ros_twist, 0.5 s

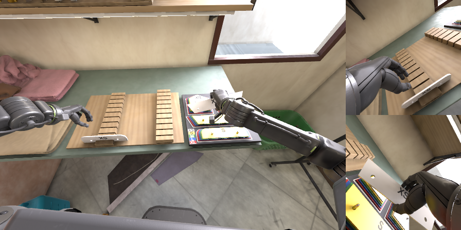R 576 -153 134, 46 -8 -89, 86 30 41, 45, tips 13 10 104, 18 68 105, 3 68 105, -10 68 102, -23 64 92. L 420 372 141, 1 -22 -97, -99 -10 1, 14, tips 12 -26 105, 20 -53 105, 6 -53 105, -8 -34 55, -18 -33 50. Base. Head 4 51. Camera 128 7 582, 63 5 -78, 8 -100 0

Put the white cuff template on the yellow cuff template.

right_twist: {linear: {x: -0.015, y: -0.050, z: -0.044}, angular: {x: 0.20, y: 0.59, z: -0.12}}
right_gripper: {position: 0.030}
right_thumb: {thumb_x: 0.000, thumb_y: 0.000, thumb_z: 0.000}
right_index: {index_x: 0.000, index_y: 0.000, index_z: 0.000}
right_middle: {middle_x: 0.000, middle_y: 0.000, middle_z: 0.000}
right_ring: {ring_x: 0.000, ring_y: 0.000, ring_z: 0.000}
right_little: {little_x: 0.000, little_y: 0.000, little_z: 0.000}
left_twist: {linear: {x: -0.024, y: 0.038, z: -0.069}, angular: {x: 0.08, y: -0.01, z: 0.03}}
left_gripper: {position: 0.014}
left_thumb: {thumb_x: 0.000, thumb_y: 0.000, thumb_z: 0.000}
left_index: {index_x: 0.000, index_y: 0.000, index_z: 0.000}
left_middle: {middle_x: 0.000, middle_y: 0.000, middle_z: 0.000}
left_ring: {ring_x: 0.000, ring_y: 0.000, ring_z: 0.000}
left_little: {little_x: 0.000, little_y: 0.000, little_z: 0.000}
cmd_vel: {linear: {x: 0.000, y: 0.000}, angular: {z: 0.000}}
head: {pan: 0.00, tilt: 0.00}
